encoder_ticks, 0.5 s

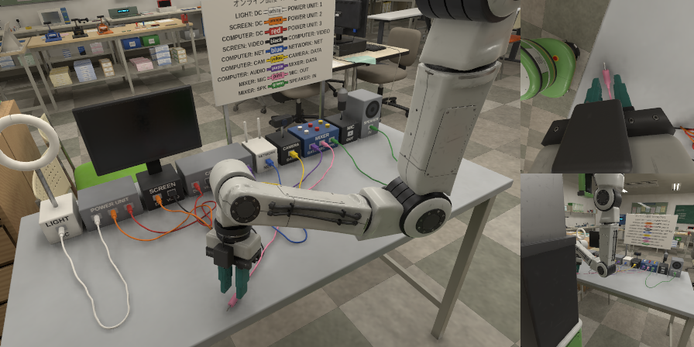R joints -91 -6 18 117 12 -104 -48, 465 331 835, -12 17 -98, 82 58 0, 25. Torso joints 552. Base. Camera 38 461 1371, 76 -37 -53, -48 -88 -7
1010,1984,2251,3376,2180,868,1500,25,552,0,0,2048

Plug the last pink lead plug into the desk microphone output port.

1013,1974,2244,3345,2179,909,1503,22,552,0,0,2048
